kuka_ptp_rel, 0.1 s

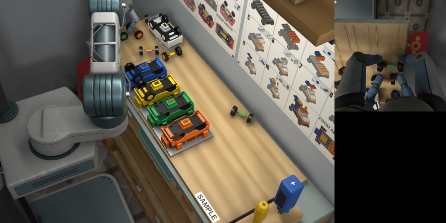R joints 15 -82 56 51 0 72 16, 425 436 60, 0 0 -100, 64 77 0, 62, tips 0 -41 157, 41 0 157, 0 41 157, -41 0 157. Torso joints 548. Base. Camera 51 -813 1135, 26 57 -78, 91 -42 0

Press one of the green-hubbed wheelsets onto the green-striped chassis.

PTP_REL {A1 -0.14, A2 0.15, A3 0.31, A4 -0.03, A5 -0.01, A6 -0.27, A7 -0.01}
